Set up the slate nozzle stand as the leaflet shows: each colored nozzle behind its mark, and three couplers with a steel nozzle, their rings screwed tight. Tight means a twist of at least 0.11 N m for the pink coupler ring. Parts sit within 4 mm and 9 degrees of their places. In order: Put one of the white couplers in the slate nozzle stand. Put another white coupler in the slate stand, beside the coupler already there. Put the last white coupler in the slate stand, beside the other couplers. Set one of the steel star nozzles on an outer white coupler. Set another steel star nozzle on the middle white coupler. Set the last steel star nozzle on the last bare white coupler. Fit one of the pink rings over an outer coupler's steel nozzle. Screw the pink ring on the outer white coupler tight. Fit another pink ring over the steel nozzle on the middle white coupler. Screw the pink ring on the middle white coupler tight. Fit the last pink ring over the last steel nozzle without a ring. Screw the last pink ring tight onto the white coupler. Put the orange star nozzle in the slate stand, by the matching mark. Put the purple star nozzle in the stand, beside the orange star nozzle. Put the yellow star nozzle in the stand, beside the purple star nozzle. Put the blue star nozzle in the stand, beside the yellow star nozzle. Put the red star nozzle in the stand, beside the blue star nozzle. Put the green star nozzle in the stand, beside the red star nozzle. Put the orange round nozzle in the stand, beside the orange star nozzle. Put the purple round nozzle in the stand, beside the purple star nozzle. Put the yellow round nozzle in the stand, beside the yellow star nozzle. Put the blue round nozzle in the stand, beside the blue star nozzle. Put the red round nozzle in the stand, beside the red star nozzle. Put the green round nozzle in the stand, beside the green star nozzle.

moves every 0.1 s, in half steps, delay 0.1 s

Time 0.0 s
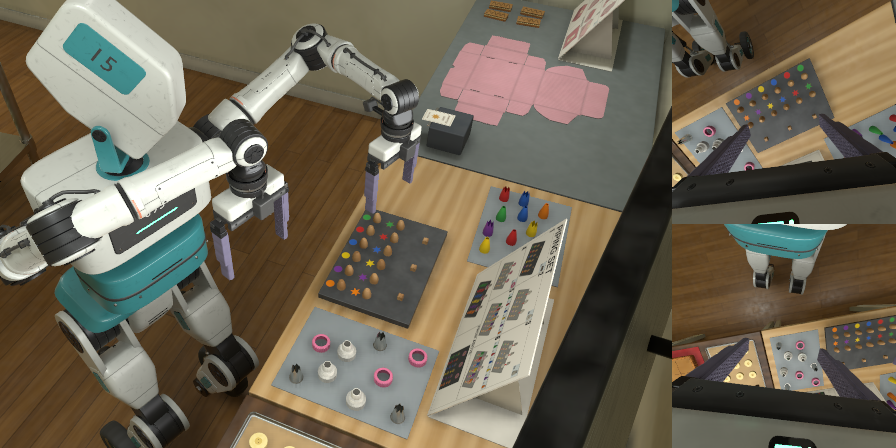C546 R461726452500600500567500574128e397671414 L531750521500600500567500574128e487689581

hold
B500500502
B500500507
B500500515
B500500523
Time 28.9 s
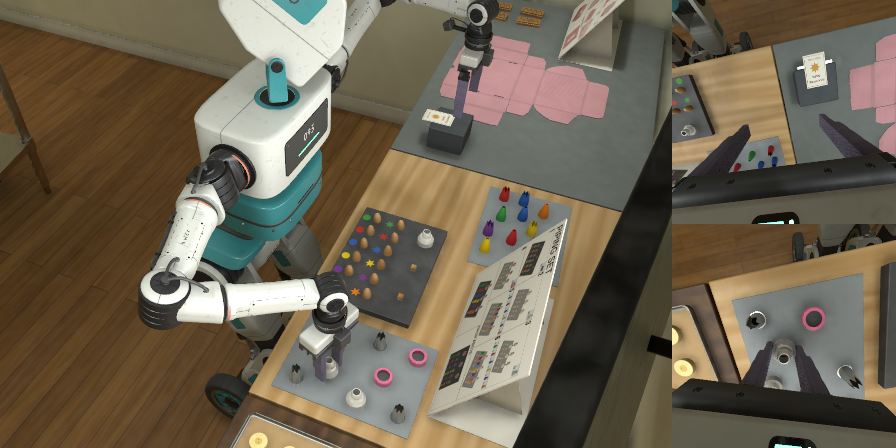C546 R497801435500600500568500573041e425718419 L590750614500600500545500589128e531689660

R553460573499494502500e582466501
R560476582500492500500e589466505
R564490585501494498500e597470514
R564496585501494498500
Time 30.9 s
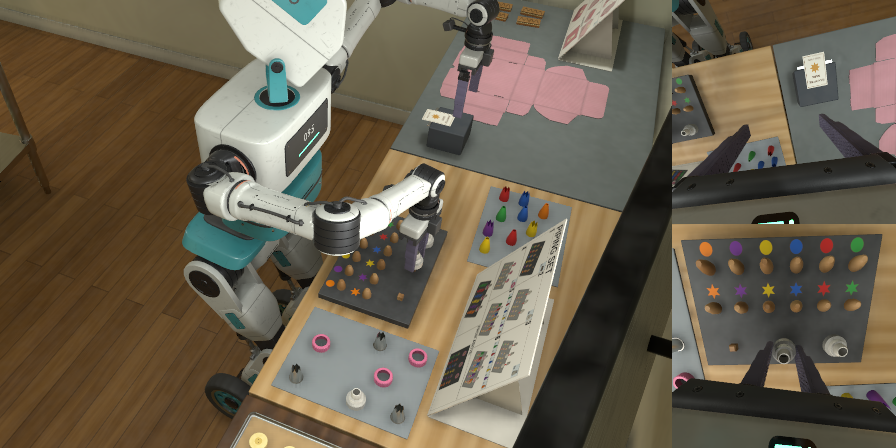C546 R550795507500600500555500584041e499710454 L590750614500600500545500589128e531690660

R500500500
hold
R500502500
R500510500
R500518500
R500520500
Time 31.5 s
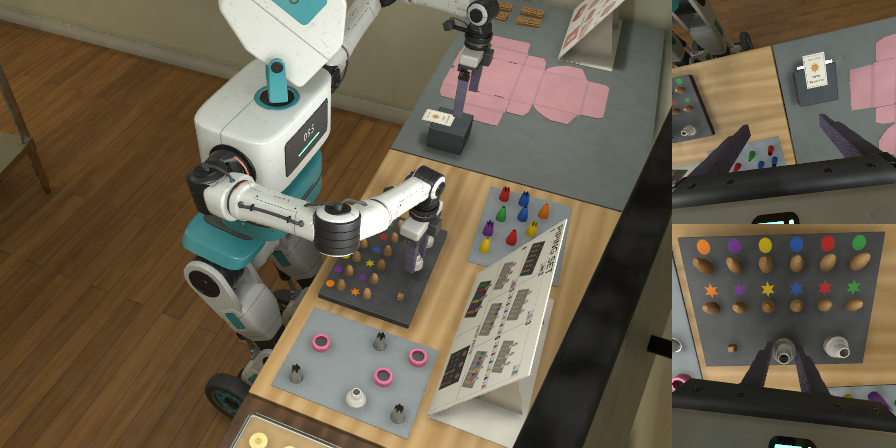C546 R550796507500600500555500584041e500710454 L590750614500600500545500589128e531690660

R501516498
R500512500
R500510500
R500506500
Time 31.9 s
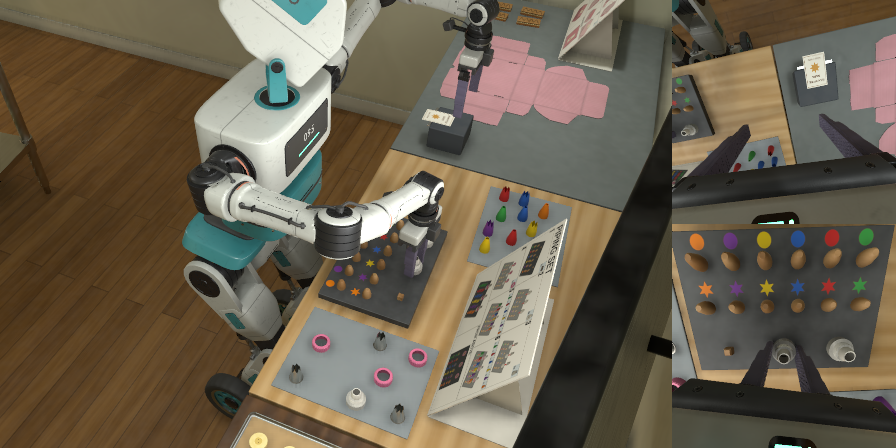C546 R550800507500600500555500584041e500712454 L590750614500600500545500589128e531690660

hold
hold
R500504500500500500516
hold
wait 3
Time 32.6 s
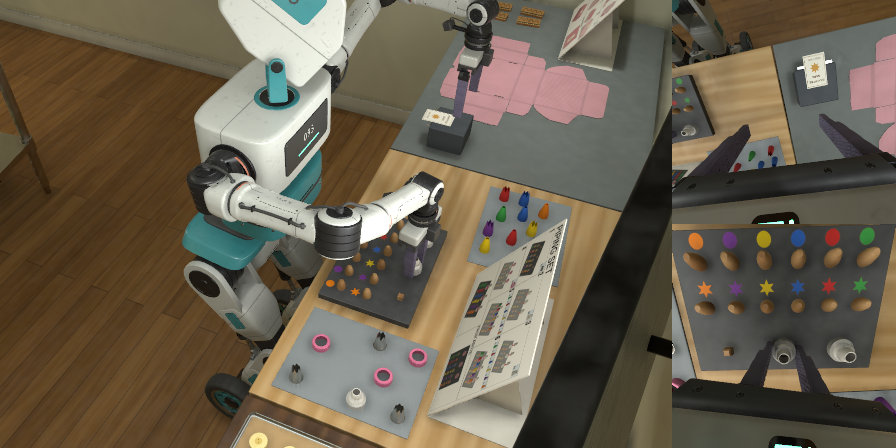C546 R550800507500600500555500584052e500713454 L590750614500600500545500589128e531690660

hold
R500490500
R500472500
R498450493
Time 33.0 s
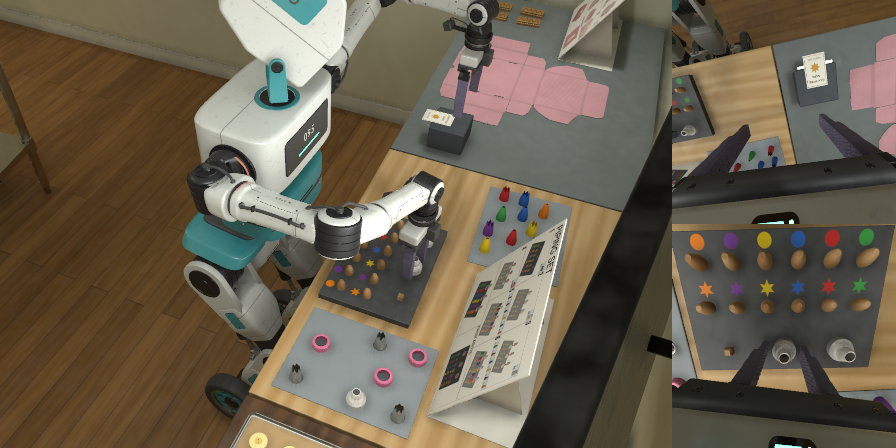C546 R550799507500600500555500584057e500712454 L590750614500600500545500589128e531690660

R493430478
R482430456499502502500
R469450430499504502500
R462474415502506501500
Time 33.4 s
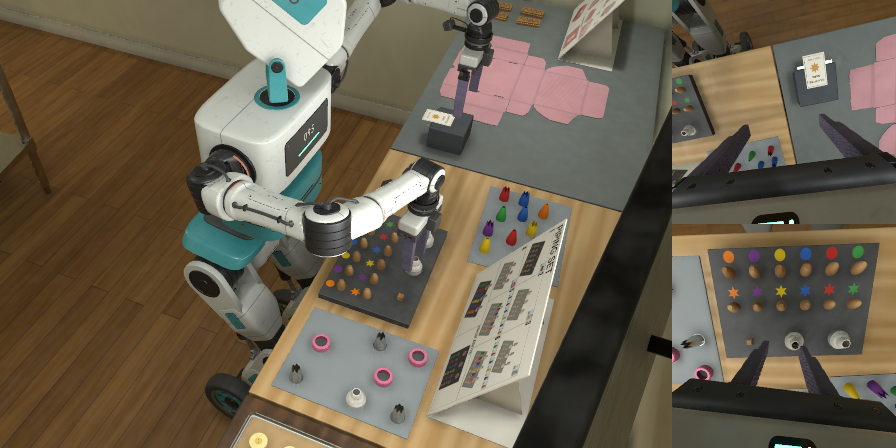C546 R547785500500600500556500583057e495706450 L590750614500600500545500589128e531690660

R462490409502506501500e433492437
R461498406499506502500
R461500406497506501500
R461502406497506501500
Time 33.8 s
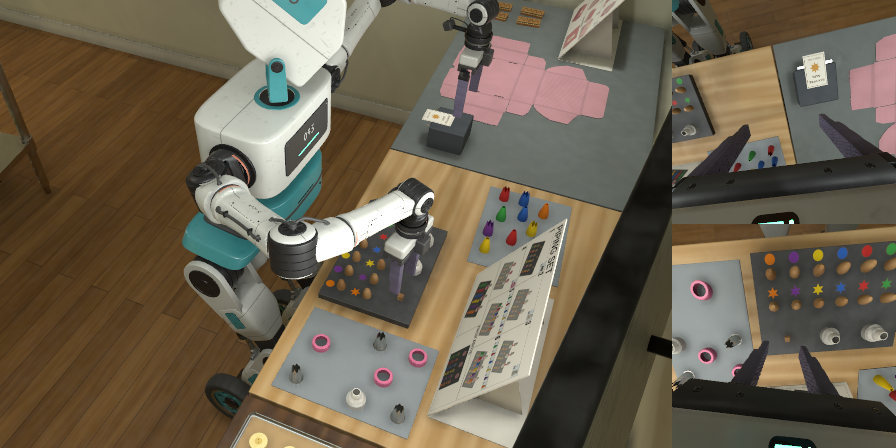C546 R538782479500600501560499580057e480704436 L590750614500600500545500589128e531689660

R459500405499506502500
R459500405499506502500
R461500406499506502500e431502472
R460500408499506502500
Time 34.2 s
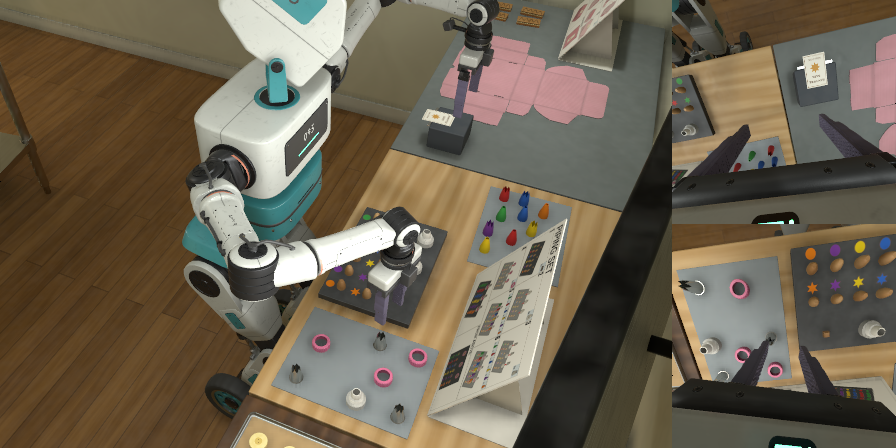C546 R529783458500600500563500578057e464707426 L590750614500600500545500589128e531690660

R460500408498506499500
R461502406498506499500
R461502406499506502500
R461508410499506502500
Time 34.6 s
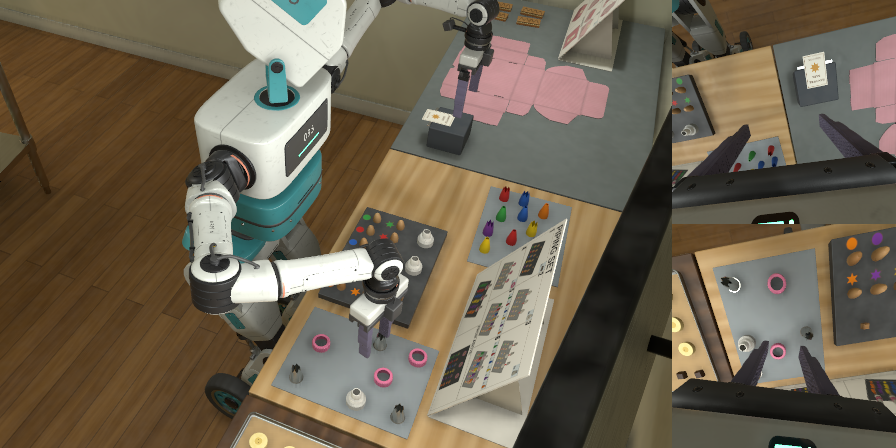C546 R520783437500600500567499575057e448709421 L590750614500600500545500589128e531690660

R464516415
R469522430e465508496
R478528452
R490528473
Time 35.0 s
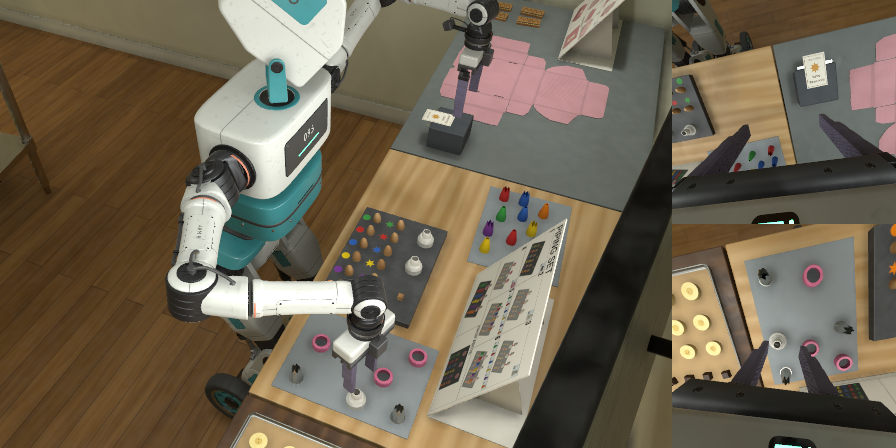C546 R512787420500600501568499573057e438712419 L590750614500600500545500589128e531690660

R496522488
R499512497
R500504500
hold
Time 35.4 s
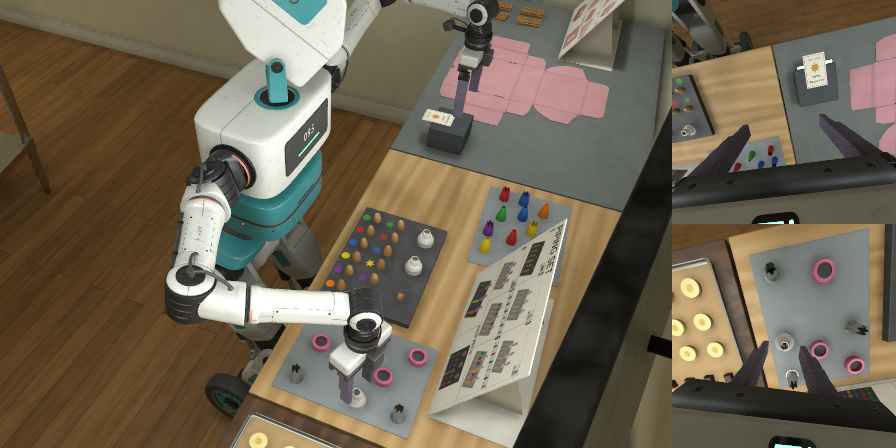C546 R511791418500600500568500573057e437714419 L590750614500600500545500589128e531690660

hold
R501520503
R501542503
R500552500
R498552499
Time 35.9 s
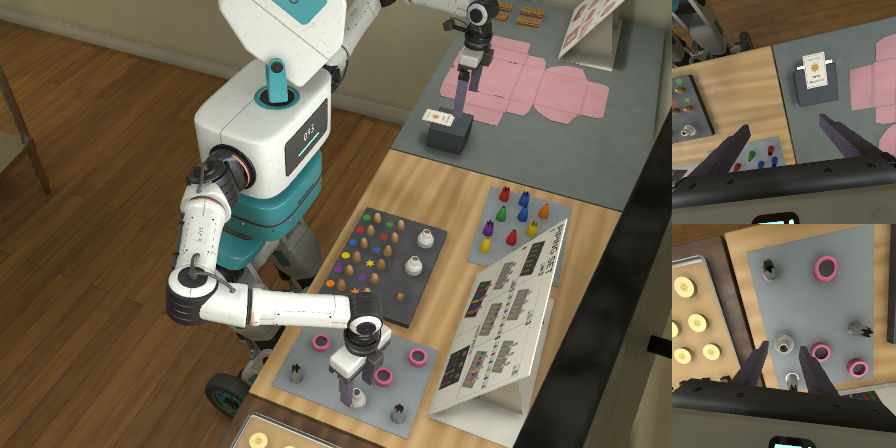C546 R511795418500600500568500573057e438715419 L590750614500600500545500589128e531690660

R500538500
R500520500
R500508500
hold
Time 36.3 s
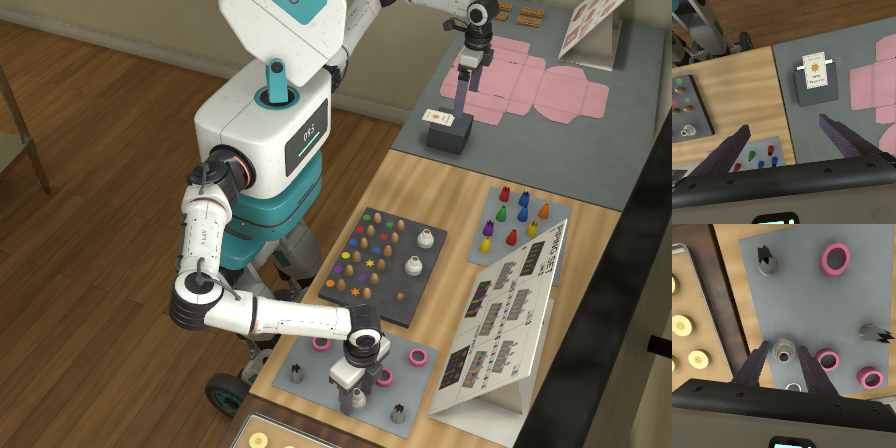C546 R511804418500600500568500573057e439718419 L590750614500600500545500589128e531690660

hold
hold
R499500502500502500460
R500500500500502500460
R500500500500500500460
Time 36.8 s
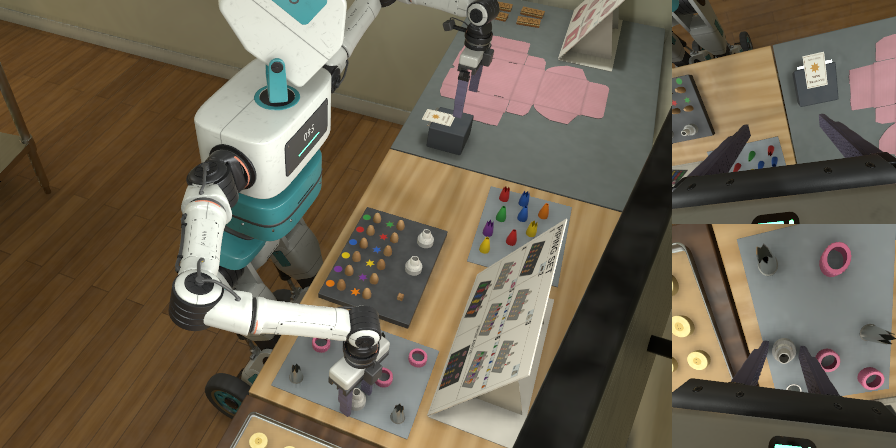C546 R511804418500600500569500573057e439718419 L590750614500600500545500589128e531690660

hold
R500500500500500500490
R500500500500500500490
R501490503500498500490
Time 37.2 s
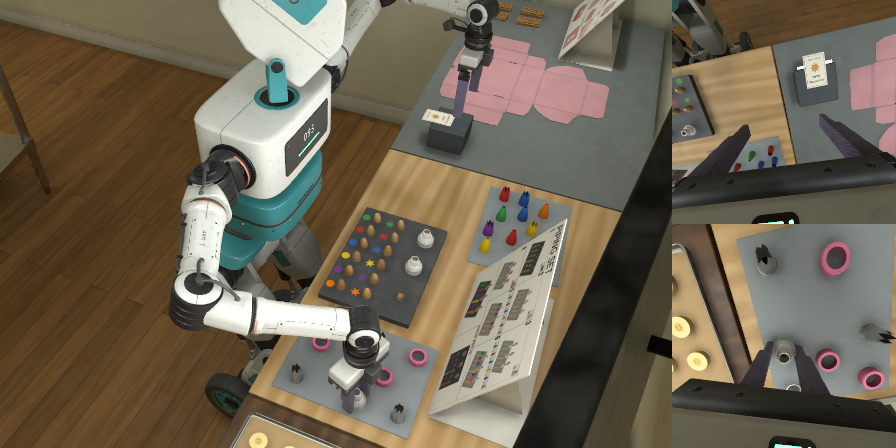C546 R511804418500600500569500573041e439718419 L590750614500600500545500589128e531690660

R501472504
R509452518500492500500
R519438543500482500500
R530444565499476502500e532474505
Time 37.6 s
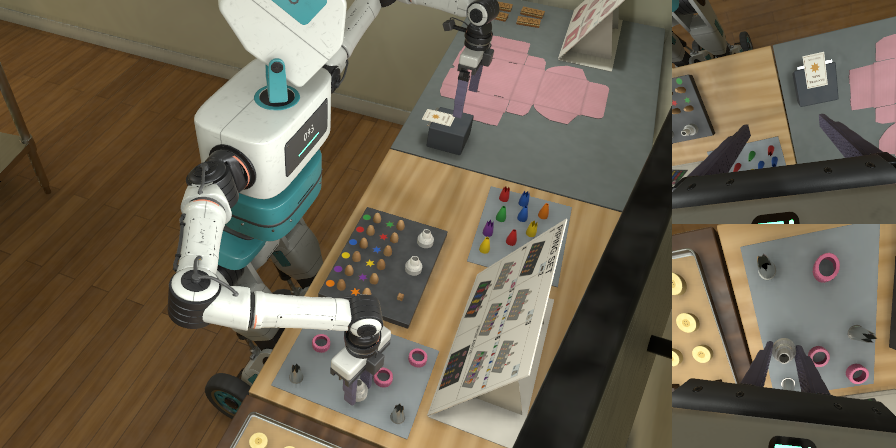C546 R513796422500600500565500576041e438716419 L590750614500600500545500589128e531690660

R536460580499472502500e546472507
R539478590500470500500e554478510
R539490594502470501500
R541496595503470499500
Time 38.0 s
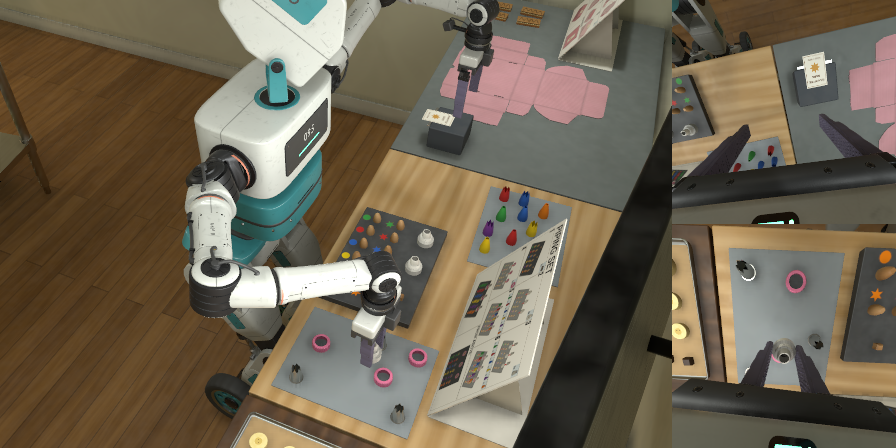C546 R521789440500600499547501588041e448711420 L590750614500600500545500589128e531690660

R541500595503470499500
R541500595500470500500
R542500593500470500500e574486532
R541502590503472499500
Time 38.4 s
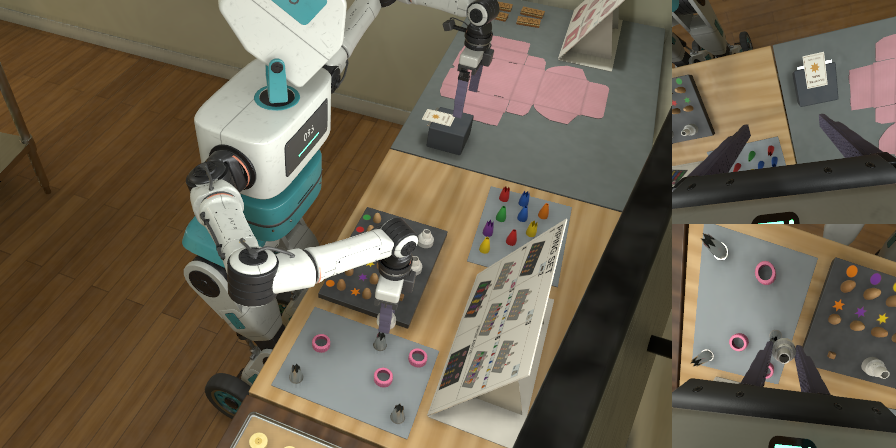C546 R530788461499600499525501597041e463709425 L590750614500600500545500589128e531690660

R538506587503478499500
R533512577501486498500
R526516560
R518516540
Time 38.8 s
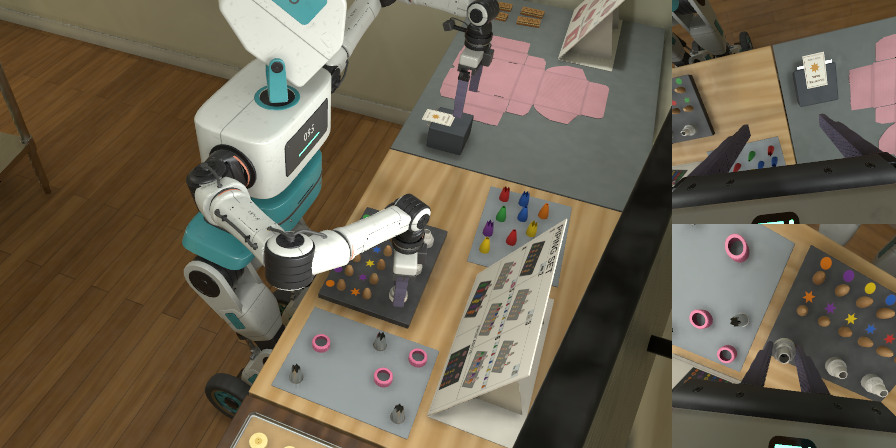C546 R538790479500600499510501599041e479709433 L590750614500600500545500589128e531689660

R510518525
R506518515
R502512505
R502506501
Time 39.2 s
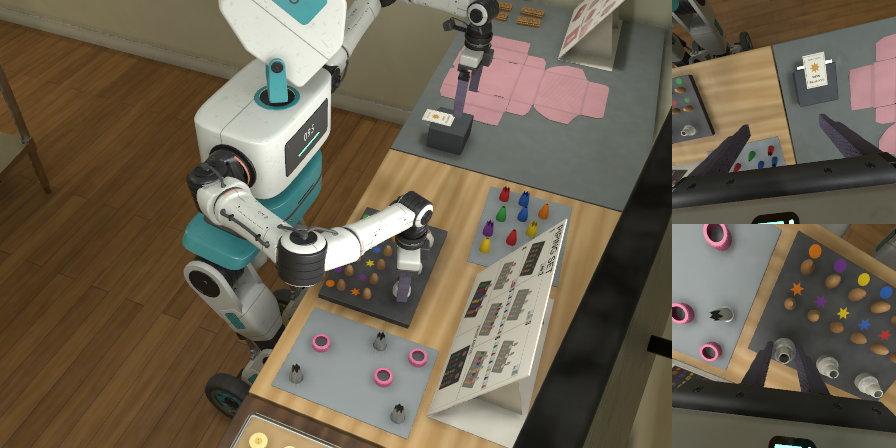C546 R540794484500600500511500599041e484711437 L590750614500600500545500589128e531690660

hold
hold
hold
R498512499
R498522499
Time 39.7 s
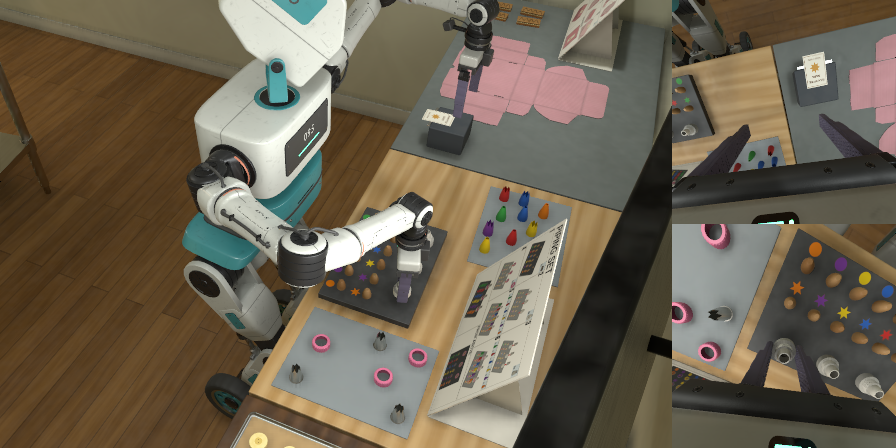C546 R540794484500600500511500599041e484711437 L590750614500600500545500589128e531690660

R498520499
R500514500
R500514500
R500512500
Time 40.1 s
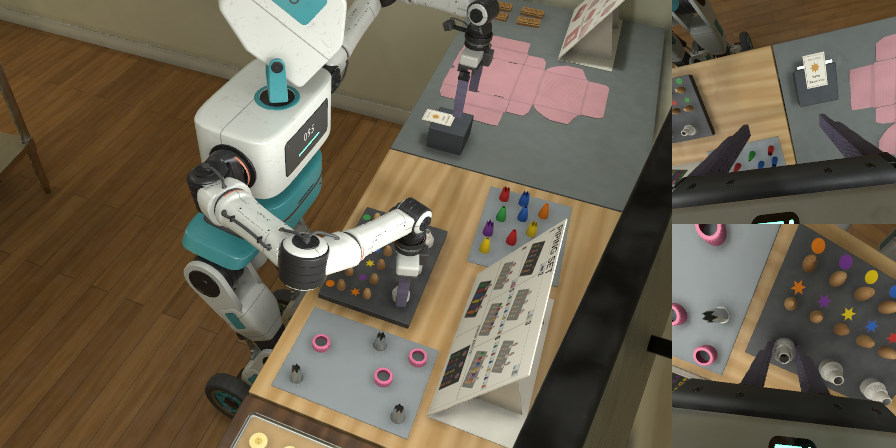C546 R540799484500600500511500599041e485713437 L590750614500600500545500589128e531690660

R500506500
hold
hold
R500502500500500500516
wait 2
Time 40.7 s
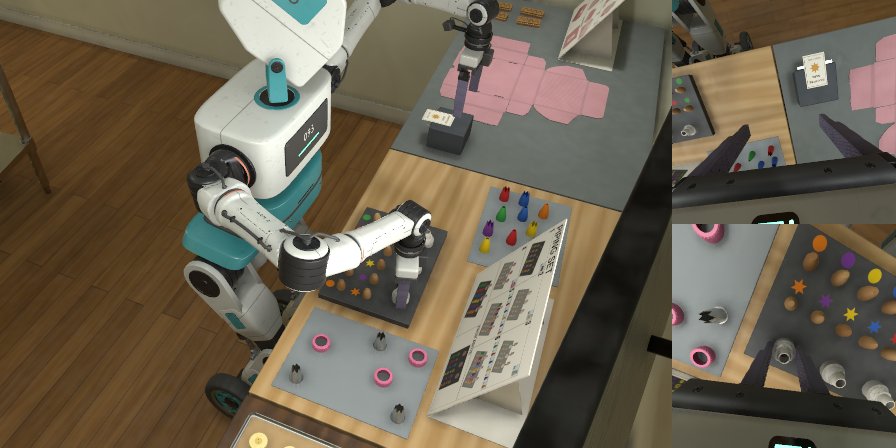C546 R540800484500600500510500599041e485714437 L590750614500600500545500589128e531690660

hold
hold
hold
R500492500
R500474500
